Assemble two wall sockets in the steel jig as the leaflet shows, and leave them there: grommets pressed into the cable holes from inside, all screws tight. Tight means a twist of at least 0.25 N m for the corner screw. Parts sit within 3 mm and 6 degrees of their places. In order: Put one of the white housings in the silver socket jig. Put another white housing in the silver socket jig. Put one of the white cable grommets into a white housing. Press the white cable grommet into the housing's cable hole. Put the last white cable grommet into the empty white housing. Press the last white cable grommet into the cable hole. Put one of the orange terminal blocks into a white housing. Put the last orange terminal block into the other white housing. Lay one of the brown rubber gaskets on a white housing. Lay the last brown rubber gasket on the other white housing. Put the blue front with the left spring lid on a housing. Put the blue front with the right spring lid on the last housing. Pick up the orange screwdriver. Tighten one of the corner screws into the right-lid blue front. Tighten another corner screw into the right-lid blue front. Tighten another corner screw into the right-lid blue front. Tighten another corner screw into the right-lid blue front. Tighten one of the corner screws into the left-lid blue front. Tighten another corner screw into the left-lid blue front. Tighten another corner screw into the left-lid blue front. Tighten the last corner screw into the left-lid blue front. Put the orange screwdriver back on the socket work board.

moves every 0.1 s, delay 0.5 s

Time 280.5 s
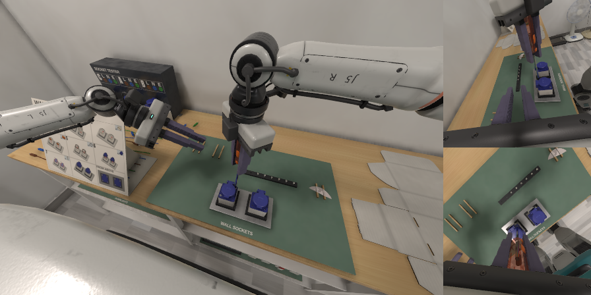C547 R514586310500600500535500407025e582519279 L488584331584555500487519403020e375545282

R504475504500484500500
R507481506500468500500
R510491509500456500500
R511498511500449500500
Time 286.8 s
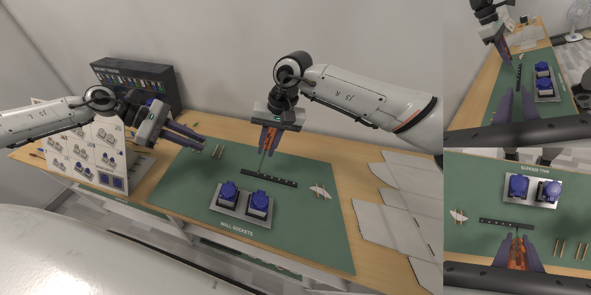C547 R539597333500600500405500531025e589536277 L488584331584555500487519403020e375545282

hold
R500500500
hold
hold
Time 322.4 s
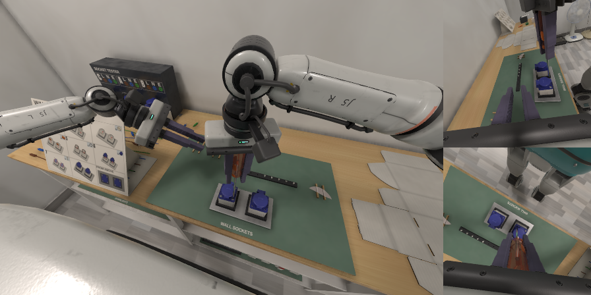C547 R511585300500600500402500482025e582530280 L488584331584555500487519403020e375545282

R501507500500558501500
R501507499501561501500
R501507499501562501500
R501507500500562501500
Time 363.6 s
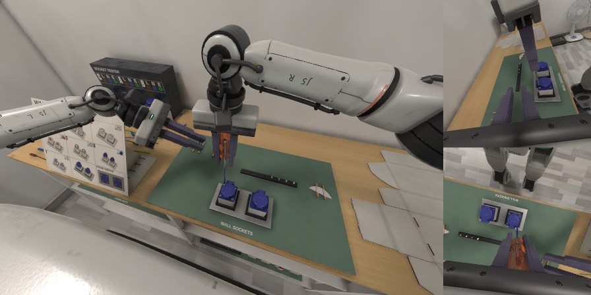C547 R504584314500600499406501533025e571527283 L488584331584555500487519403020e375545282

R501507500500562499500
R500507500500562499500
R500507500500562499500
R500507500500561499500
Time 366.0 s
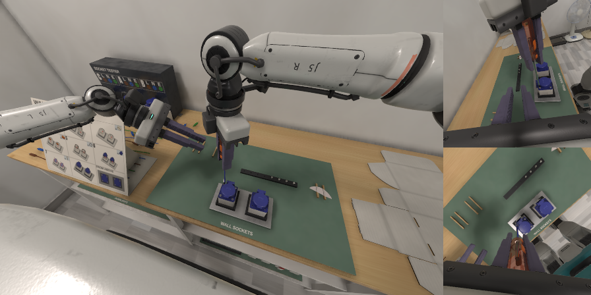C547 R504584313500600500535500406025e571516281 L488584331584555500487519403020e375545282

R501500499500441500500
R501500500500440500500
R501500500500440500500
R501500501500441500500
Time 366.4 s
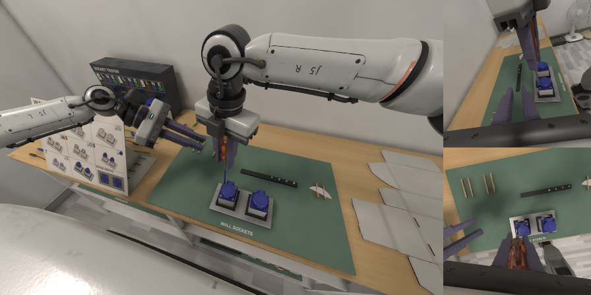C547 R504584313500600500586500450025e572518281 L488584331584555500487519403020e375545282

R500500501500441500500
R500500500500440500500
R500500500500440500500
R500500501500441500500
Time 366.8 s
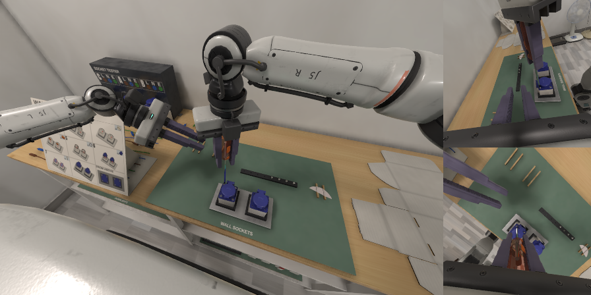C547 R504584313500600500593500536025e573521282 L488584331584555500487519403020e375545282

R500500501500441500500
R500500500500440500500
R500499501500440500500
R500500501500441499500
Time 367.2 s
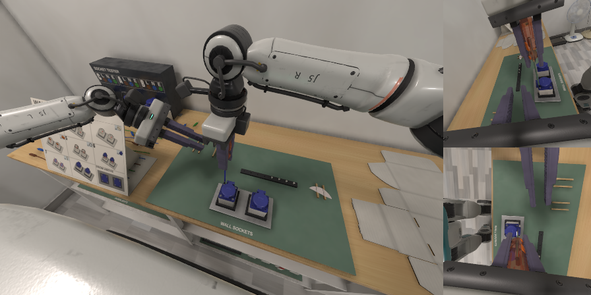C547 R504584313500600500529500596025e573524282 L488584331584555500487519403020e375545282

R499500501500441500500
R499500500500440500500
R499500500500440500500
R499500500500441500500
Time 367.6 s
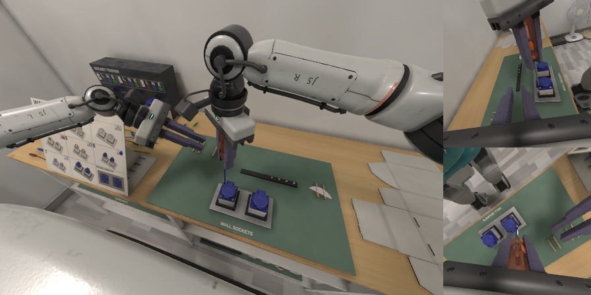C547 R505584313500600500443500582025e573526282 L488584331584555500487519403020e375545282

R499500500500445500500
R500503500501465500500
R500507499501491500500
R501506500500523499500
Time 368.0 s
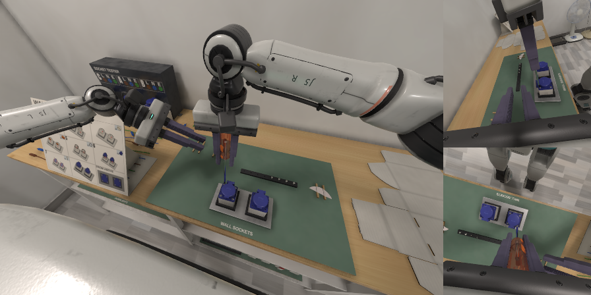C547 R504584313500600500400500507025e572527282 L488584331584555500487519403020e375545282

R501507502500548499500
R501507502499559499500
R501507502499562499500
R501507501500562499500
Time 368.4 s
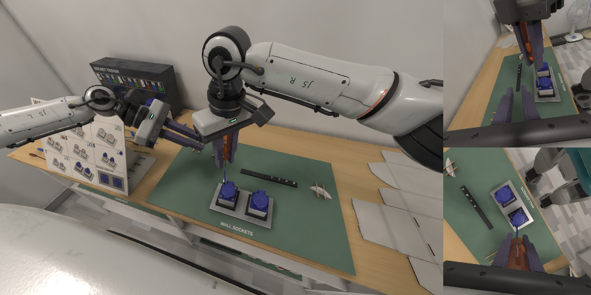C547 R504585313500600500416500446025e572529283 L488584331584555500487519403020e375545282

R501507501500562499500
R501507500500562499500
R501507500500561499500
R501507500500561500500
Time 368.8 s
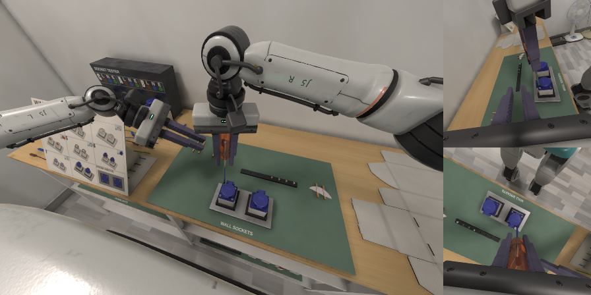C547 R504585314500600499401501511025e571528283 L488584331584555500487519403020e375545282

R501507500500562500500
R501507500500562499500
R500507500500562499500
R500507500500562499500
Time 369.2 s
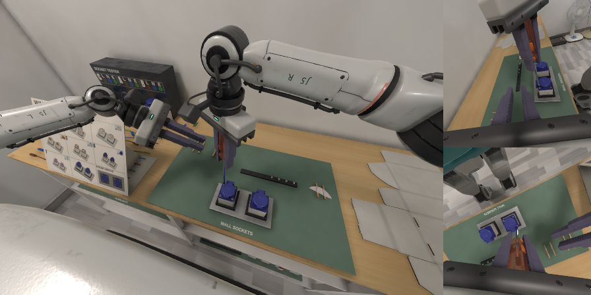C547 R504585314501600499447501585025e571526283 L488584331584555500487519403020e375545282

R500507500501562499500
R500507500501561499500
R500507501501561499500
R500507501501562499500
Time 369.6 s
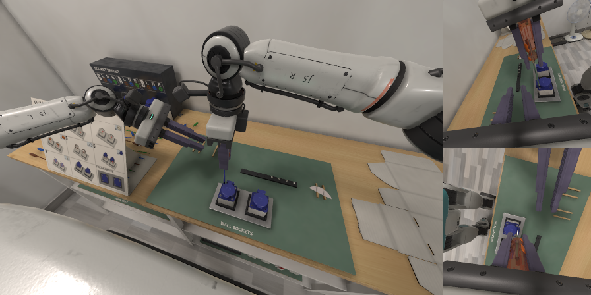C547 R504585313501600499533501594025e571525283 L488584331584555500487519403020e375545282

R500507501501562499500
R500507501501562499500
R500507501501562499500
R500507502501562499500
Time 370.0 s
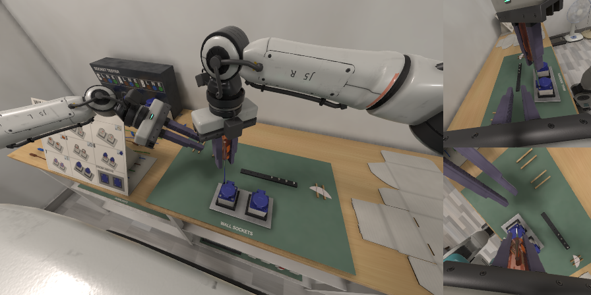C547 R504585313501600499594500533025e571523282 L488584331584555500487519403020e375545282

R500507502500557499500
R501507502500537499500
R501507501
hold
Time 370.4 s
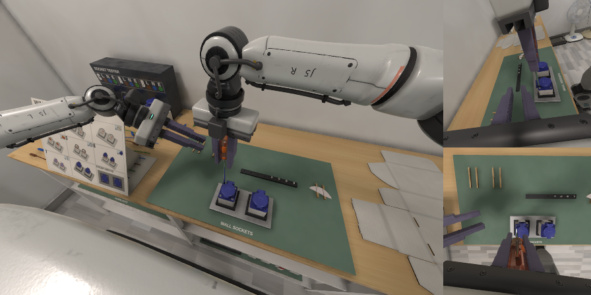C547 R504585313501600499584499446025e571520282 L488584331584555500487519403020e375545282

hold
R501503500501502500500
R501500499502498501500
R501499499501477501500
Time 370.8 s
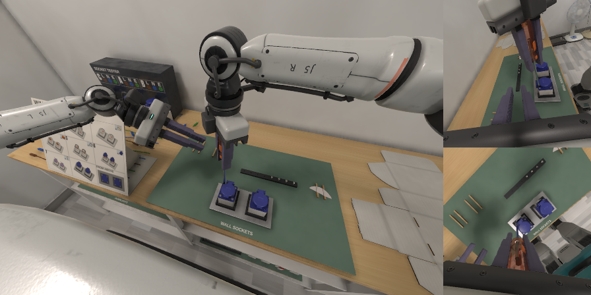C547 R503585314501600499535499406025e570518281 L488584331584555500487519403020e375545282

R501499499501453500500
R501499500501443500500
R501500500500441500500
R501500500500441500500
R501500500500441500500
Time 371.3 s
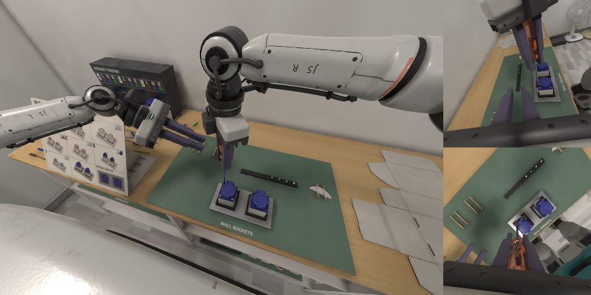C547 R504585313500600500536500407025e572517281 L488584331584555500487519403020e375545282

R501500500500440500500
R500500500500440500500
R501500501500441500500
R501500501500441500500
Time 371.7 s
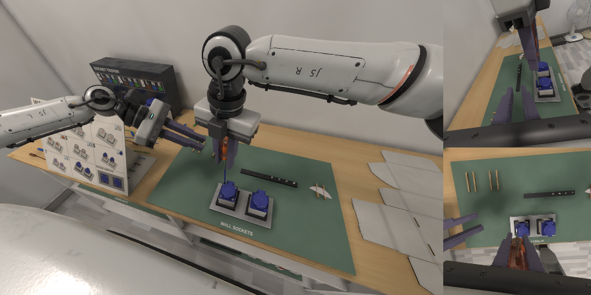C547 R504584313500600500591500459025e572520281 L488584331584555500487519403020e375545282

R500500500500440500500
R500500501500440500500
R500500501500441500500
R500500501500441500500
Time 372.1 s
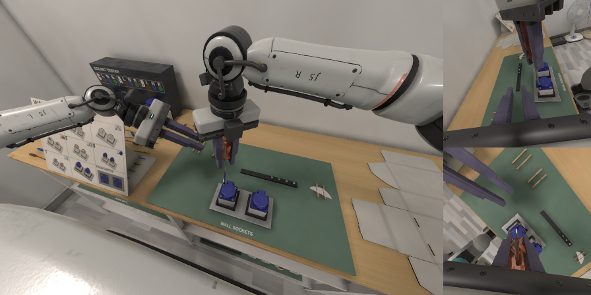C547 R504585312500600500589500546025e573523282 L488584331584555500487519403020e375545282

R500500501500440500500
R500500501500440500500
R499500500500441500500
R499500500500441500500
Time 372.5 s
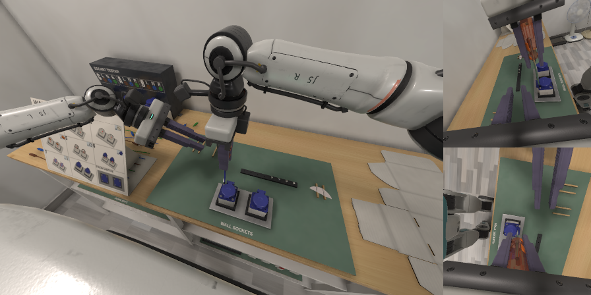C547 R505584313500600500519500598025e573525282 L488584331584555500487519403020e375545282

R499500500500440500500
R499500500500440500500
R499499500500441500500
R499500500500445500500
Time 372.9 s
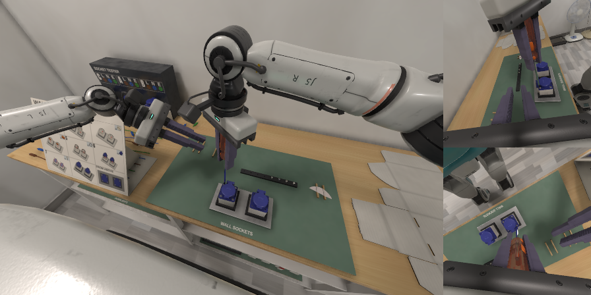C547 R505585313500600500435500576025e572527282 L488584331584555500487519403020e375545282

R500504500500465500500
R500507500500492500500
R501507501500523500500
R501507501500547499500
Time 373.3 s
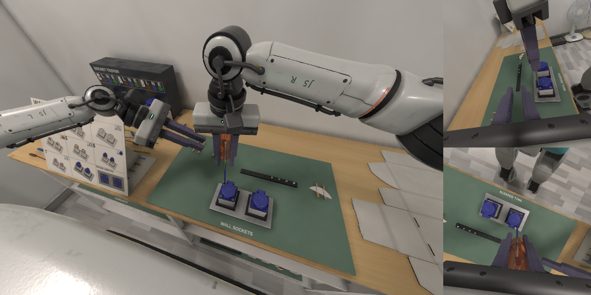C547 R504585313500600500400500496025e572528283 L488584331584555500487519403020e375545282

R501507501500559499500
R501507501500561499500
R501507501500562499500
R501507501500562499500
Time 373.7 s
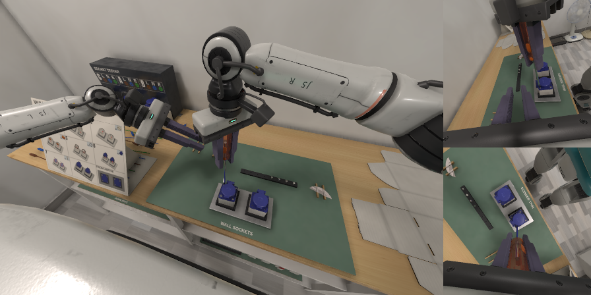C547 R504585314500600500415500448025e572529283 L488584331584555500487519403020e375545282

R501507501500562499500
R501507501500562499500
R501507500500562499500
R501507500500561499500
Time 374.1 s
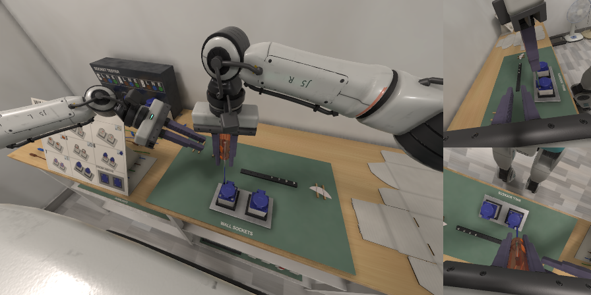C547 R504585314500600499402501522025e571528283 L488584331584555500487519403020e375545282

R501507500500561499500
R501507500500562499500
R500507499500562499500
R500507500501562499500
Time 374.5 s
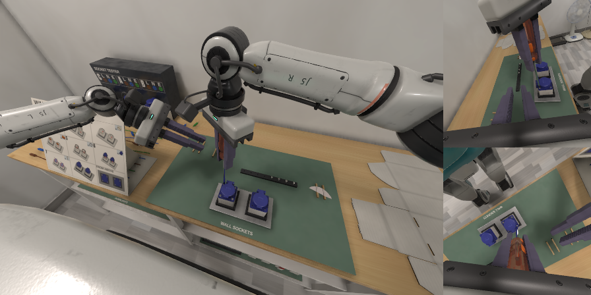C547 R504585314501600499457501590025e571526283 L488584331584555500487519403020e375545282

R500507500501562499500
R500507500500562500500
R500507500500562500500
R499507501500561499500
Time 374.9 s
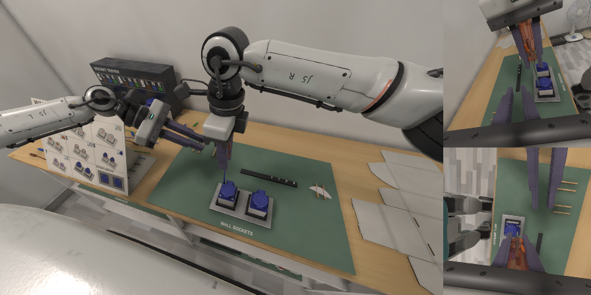C547 R504585314501600499543501590025e571525283 L488584331584555500487519403020e375545282

R499507501500561499500
R499507501501562499500e500500500
R500507501501562499500
R500507501500558499500
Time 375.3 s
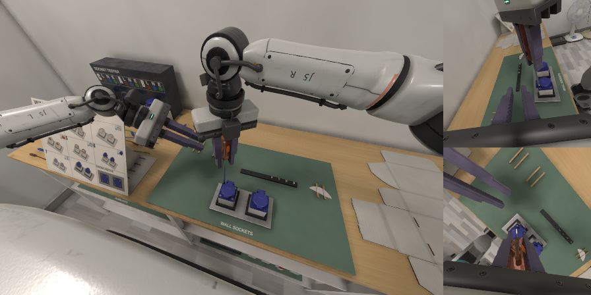C547 R504585313501600499598500522025e572523282 L488584331584555500487519403020e375545282

R500507501500537500500
R500507501500514500500
hold
hold
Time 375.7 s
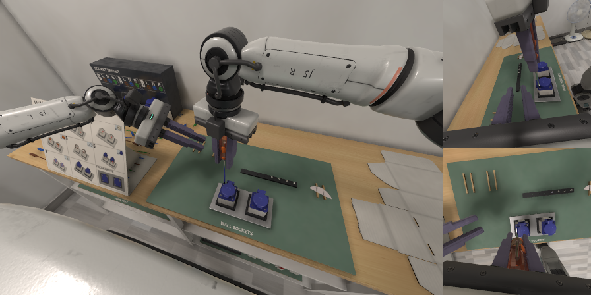C547 R504585313501600499578499437025e571521282 L488584331584555500487519403020e375545282

R501503500501502501500
R501500499501498501500
R501499499501477501500
R501499499501453500500
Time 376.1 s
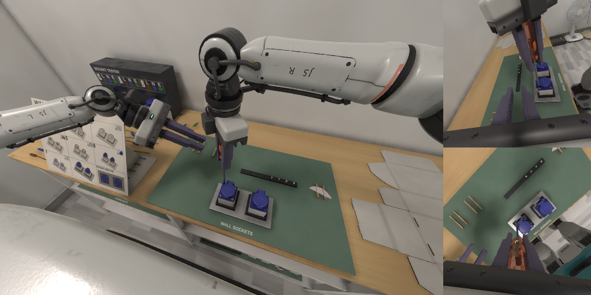C547 R503585313501600499535499406025e570519282 L488584331584555500487519403020e375545282

R501499499500443500500
R501499500500441500500
R501500500500441500500
R500500500500441500500
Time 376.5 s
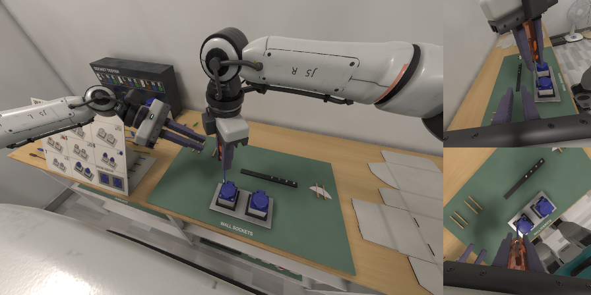C547 R504585313500600500536499407025e571519281 L488584331584555500487519403020e375545282

R500500500500440500500
R501500500500440500500
R501500500500441501500
R501500501500441501500
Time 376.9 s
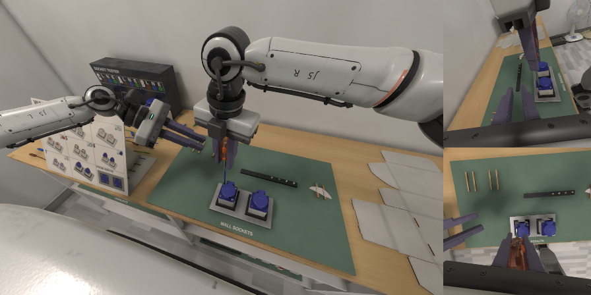C547 R504585313500600500591500460025e572521281 L488584331584555500487519403020e375545282

R501500501500441500500
R500500501500441499500
R499500501500440500500
R500500501500440500500
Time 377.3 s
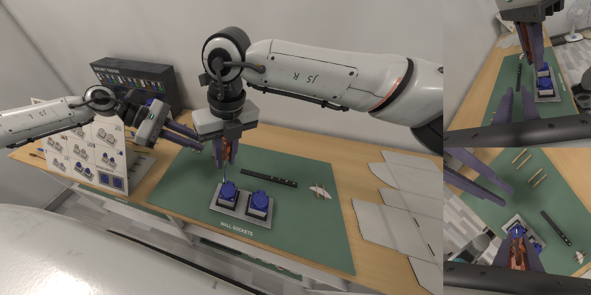C547 R504585313500600500588500547025e573524282 L488584331584555500487519403020e375545282

R500500501500441500500
R499500500500440500500
R499500500500440500500
R499500500500441500500
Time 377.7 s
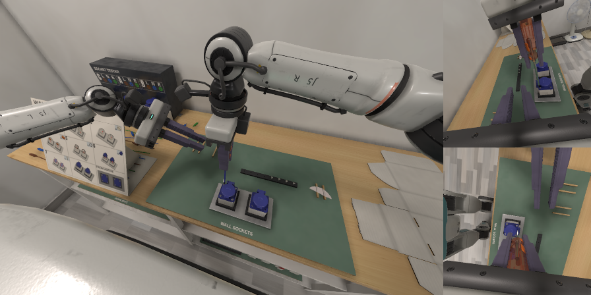C547 R505585313500600500519500598025e573526282 L488584331584555500487519403020e375545282

R499500500500441500500
R499500500500440500500
R500500500500440500500
R500500500500445500500
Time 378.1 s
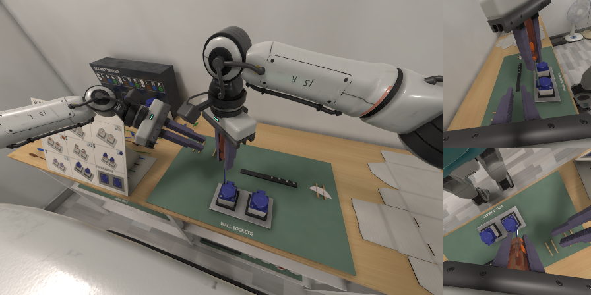C547 R504585313500600500435500576025e572527283 L488584331584555500487519403020e375545282

R500503500500466500500
R500506500500492500500
R500507500500522500500
R500507501500547499500
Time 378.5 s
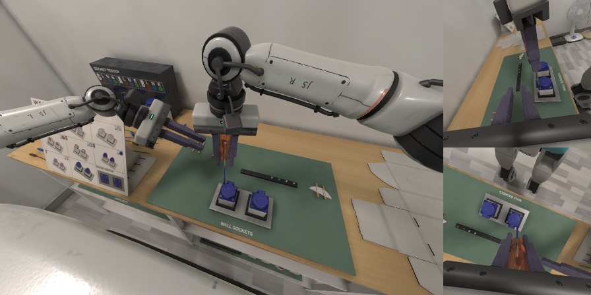C547 R504585313500600500400500496025e572529283 L488584331584555500487519403020e375545282

R501507501500559499500
R501507501500561499500
R501507501500562499500
R501507501500562499500
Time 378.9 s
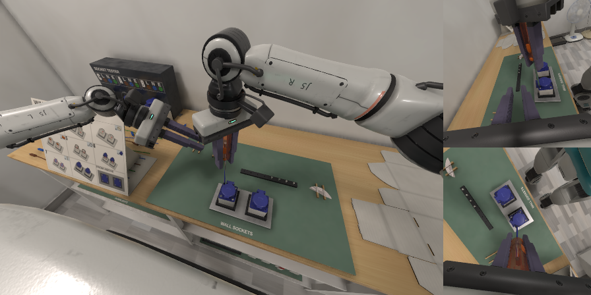C547 R504585313500600500415500448025e572529283 L488584331584555500487519403020e375545282

R501507501500562499500
R501507501500562500500
R501507500500562500500
R501507500500561499500
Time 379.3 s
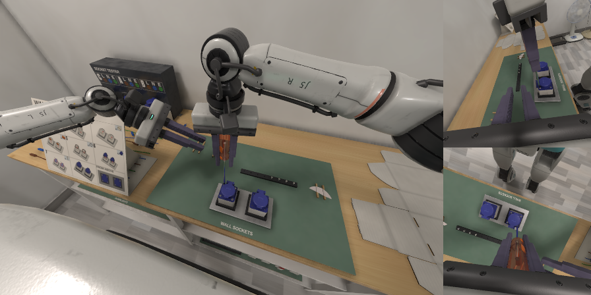C547 R504585314501600499402501522025e571528283 L488584331584555500487519403020e375545282

R500507500500561499500
R500507500500562499500
R500507500500562499500
R500507500501562500500
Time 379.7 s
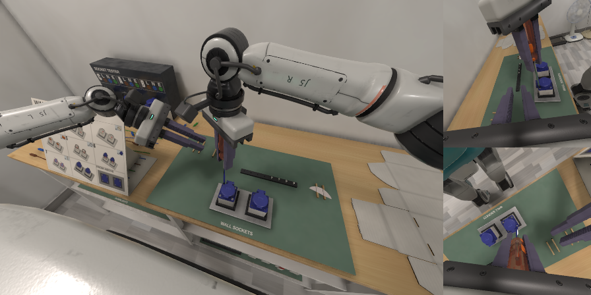C547 R504585314501600499457501590025e571527283 L488584331584555500487519403020e375545282

R500507500501562500500
R499507500500562499500
R499507501500562499500e500502500
R499507501501561499500
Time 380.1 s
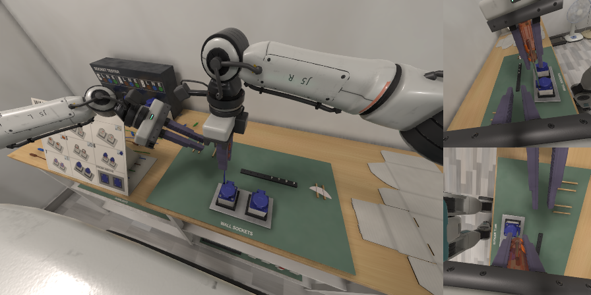C547 R504585313501600499544501590025e571525283 L488584331584555500487519403020e375545282

R500507501501561500500
R500507501501562500500
R500507501500562499500
R499507502500558499500
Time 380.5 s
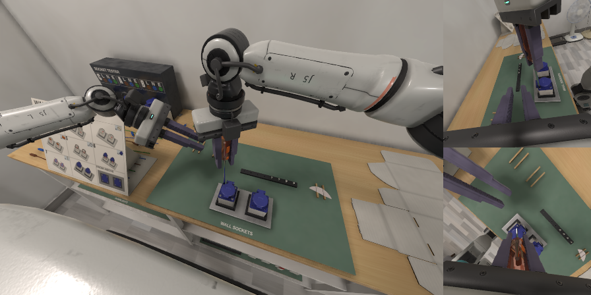C547 R504585313501600499598500522025e571523282 L488584331584555500487519403020e375545282

R500507501500537499500
R500507501500514500500
hold
hold
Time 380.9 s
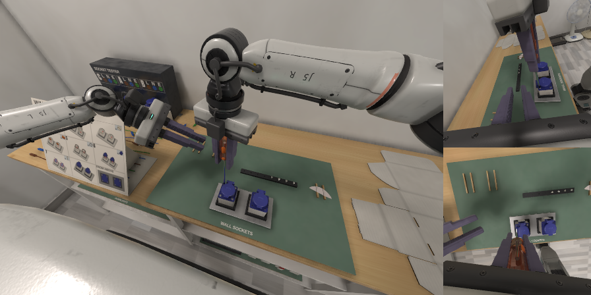C547 R504585313501600499578499437025e571522282 L488584331584555500487519403020e375545282

R501503500501502501500
R501500499501498501500
R501499499501477501500
R500499499501454500500
